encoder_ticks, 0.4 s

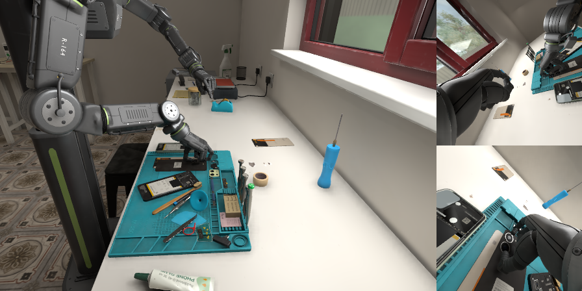R joints -21 21 -29 109 155 56 -122, 322 -160 753, 0 0 -100, 98 -21 0, 24, tips 13 14 90, 13 65 91, 6 37 53, -8 35 48, -18 34 44. L joints 64 51 -109 112 11 -2 46, 399 47 911, 13 -37 -92, -30 87 -40, 0, tips 28 -65 79, 24 -92 102, 5 -33 54, -8 -32 49, -18 -31 46. Torso joints 830. Base. Camera 190 -866 1180, 24 86 -45, 96 -26 2
1804,2285,1717,3283,3814,2684,658,24,13,14,90,13,65,91,6,37,53,-8,35,48,-18,34,44,2776,2624,803,3317,2173,2023,2574,0,28,-65,79,24,-92,102,5,-33,54,-8,-32,49,-18,-31,46,830,0,0,2048

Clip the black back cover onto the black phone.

1802,2289,1718,3302,3820,2700,652,9,14,23,88,14,56,89,6,37,54,-8,35,48,-18,35,43,2776,2625,804,3318,2172,2022,2574,0,28,-65,79,24,-92,102,5,-33,54,-8,-32,49,-18,-31,46,830,0,0,2048
